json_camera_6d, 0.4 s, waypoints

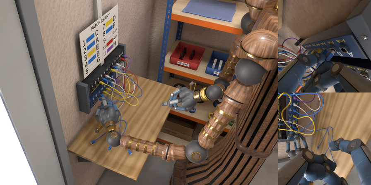R 161 63 1469, -80 22 55, 23 97 -6, 0, tips 0 18 151, 27 0 179, 0 -24 110, -27 0 179. L -210 48 1501, -29 -68 67, -96 24 -18, 0, tips 0 -33 116, 11 0 180, 0 8 149, -11 -1 180. Base. Camera 1254, 5 -75 -66
{"right": {"position": [0.161, 0.063, 1.469], "rotation": [0.550, -0.084, 0.831, 0.232, 0.971, -0.056], "gripper": 0.000, "thumb": [0.000, 0.018, 0.151], "index": [0.027, 0.000, 0.179], "middle": [0.000, -0.024, 0.110], "ring": [-0.027, 0.000, 0.179]}, "left": {"position": [-0.210, 0.048, 1.501], "rotation": [0.040, 0.696, 0.717, -0.956, 0.236, -0.176], "gripper": 0.000, "thumb": [0.000, -0.033, 0.116], "index": [0.011, 0.000, 0.180], "middle": [0.000, 0.008, 0.149], "ring": [-0.011, -0.001, 0.180]}, "base": [0.000, 0.000, 0.000]}

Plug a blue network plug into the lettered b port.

{"right": {"position": [0.161, 0.063, 1.469], "rotation": [0.550, -0.084, 0.831, 0.232, 0.971, -0.056], "gripper": 0.000, "thumb": [0.000, 0.022, 0.149], "index": [0.027, 0.000, 0.179], "middle": [0.000, -0.026, 0.113], "ring": [-0.028, 0.000, 0.179]}, "left": {"position": [-0.212, 0.046, 1.500], "rotation": [0.108, 0.703, 0.702, -0.954, 0.273, -0.127], "gripper": 0.000, "thumb": [0.000, -0.034, 0.122], "index": [-0.004, 0.000, 0.171], "middle": [0.000, 0.017, 0.140], "ring": [0.004, -0.001, 0.171]}, "base": [0.000, 0.000, 0.000]}
